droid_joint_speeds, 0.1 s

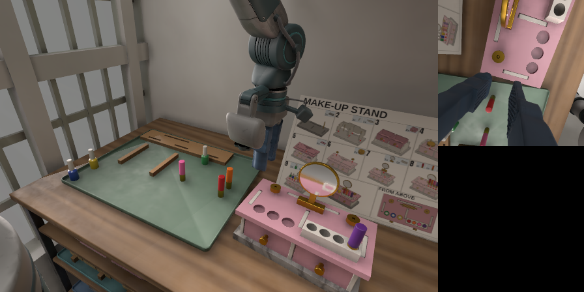R joints 23 39 97 -1 44 -109, 559 -226 183, -1 -1 -100, -100 6 1, 29. Torso joints 298. Base. Camera 111 -376 483, 75 44 -49, 52 -85 4

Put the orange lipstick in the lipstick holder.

[-0.43, 0.27, -0.21, 0.00, -0.06, 0.43, 0.67, 0.000, 0.000, 0.000, 0.00]
